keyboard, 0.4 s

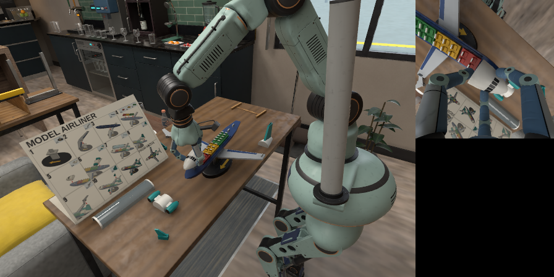R -73 477 639, 10 98 19, -47 22 -86, 46, tips 0 -31 146, 27 16 146, -28 15 146. Base. Camera 631, -3 54 84, 100 5 0

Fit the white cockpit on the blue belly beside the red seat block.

> d1 f13 s2 q1 x15
